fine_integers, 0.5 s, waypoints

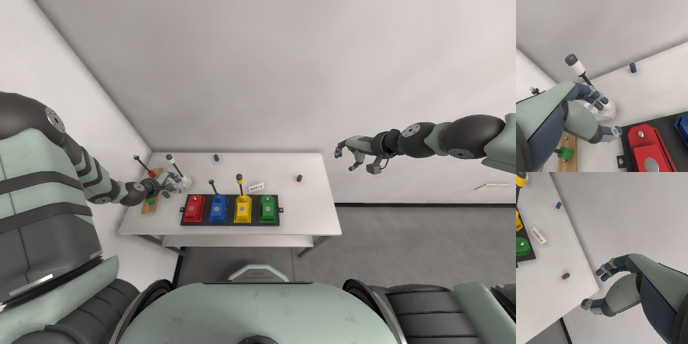R 450 -271 1131, 0 0 -100, 91 42 0, 43, tips 13 11 104, 20 67 106, 6 67 105, -8 34 55. L 464 320 952, 12 -36 -93, -94 -33 0, 41, tips 12 -12 105, 20 -66 105, 5 -66 106, -8 -34 55. Base. Head 0 56. Camera 125 0 1555, 56 0 -83, 0 -100 0
44986,-27069,113109,-16947,-26433,-74,4342,1289,1099,10433,2003,6717,10559,556,6685,10514,-806,3350,5547,46448,31968,95183,23477,-16668,4564,4101,1237,-1242,10457,2007,-6627,10549,485,-6579,10553,-812,-3399,5540,0,0,0,-16,9775

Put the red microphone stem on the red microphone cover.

44986,-27112,113097,-16945,-26431,-79,4373,1305,1092,10423,2009,6735,10560,552,6691,10510,-805,3350,5557,51240,43875,99249,28780,-10538,2588,4131,1226,-1275,10454,2006,-6621,10551,489,-6597,10557,-813,-3391,5501,-1,-3,-1,-19,9772
